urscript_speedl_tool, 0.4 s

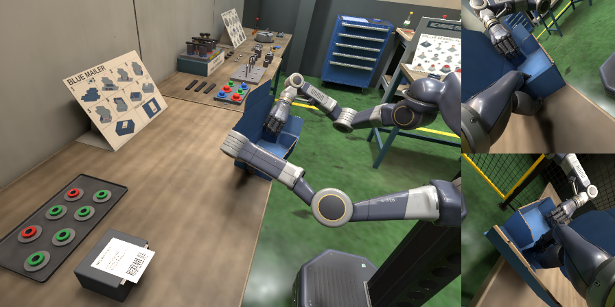R 232 583 923, -27 96 -6, -25 -13 -96, 0, tips 16 41 124, 22 54 126, 5 52 124, -12 50 120, -27 49 108. L 130 611 702, 7 99 10, -52 12 -84, 17, tips 16 -46 120, 21 -77 125, 4 -78 124, -13 -77 121, -27 -86 110. Base. Camera 1481, 5 61 79, 100 -8 0

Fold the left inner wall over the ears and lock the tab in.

speedl(in_tool([0.000, 0.000, 0.000, 0.00, 0.00, 0.00]), a=5) # right
rq_move(255) # right
set_thumb([0.000, 0.000, 0.000]) # right
set_index([0.000, 0.000, 0.000]) # right
set_middle([0.000, 0.000, 0.000]) # right
set_ring([0.000, 0.000, 0.000]) # right
set_little([0.000, 0.000, 0.000]) # right
speedl(in_tool([0.000, 0.000, 0.000, 0.00, 0.00, 0.00]), a=5) # left
rq_move(255) # left
set_thumb([-0.002, -0.003, 0.003]) # left
set_index([-0.002, 0.004, 0.001]) # left
set_middle([0.000, 0.004, 0.000]) # left
set_ring([0.000, 0.004, -0.001]) # left
set_little([0.000, 0.000, 0.000]) # left
set_base([0.000, 0.000, 0.000])
